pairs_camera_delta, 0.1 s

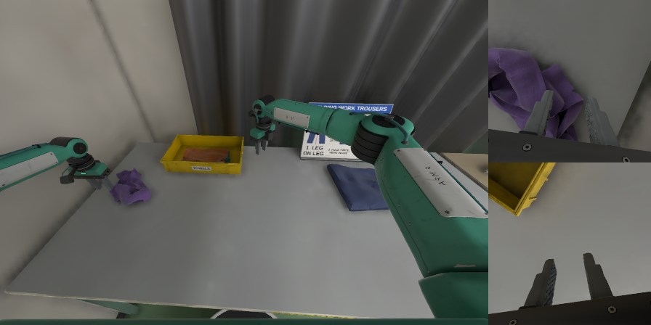R 79 -59 764, 0 74 67, 72 -46 51, 34. L -597 103 702, 0 74 67, -100 -1 1, 40. Base. Head 0 42. Camera 632, 0 -74 -67

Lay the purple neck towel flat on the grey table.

R: position x=+0 y=+0 z=+0 rotation rx=-0.1 ry=+0.0 rz=+0.0 | L: position x=-1 y=+2 z=+1 rotation rx=-0.1 ry=-0.7 rz=-0.7 | base forward=+0 left=+0 turn_left=+0.0
